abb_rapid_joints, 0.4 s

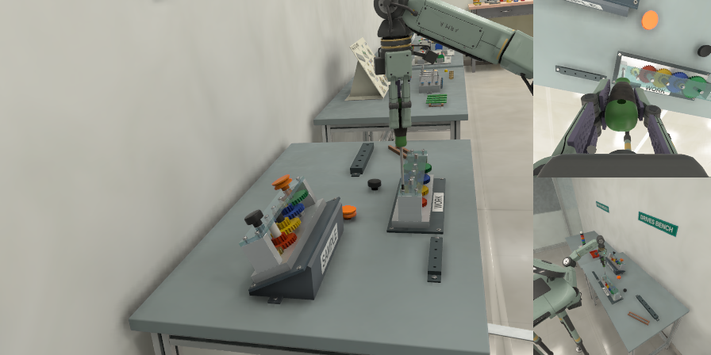R joints -65 117 65 84 64 116 153, 677 136 271, 0 1 -100, -8 -100 -1, 33. Torso joints 604. Base. Camera 915 1337 568, 5 -95 -32, -99 -2 -11
MoveAbsJ [-64.8,116.8,64.9,83.6,63.6,115.6,153.5], vmax, fine, tool0;
g_MoveTo 32.7;
Set_torso [604.4];
Set_base [0.0,0.0,0.0];

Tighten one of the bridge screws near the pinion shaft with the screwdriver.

MoveAbsJ [-64.7,116.5,64.7,83.7,63.9,115.7,157.3], vmax, fine, tool0;
g_MoveTo 0.3;
Set_torso [603.5];
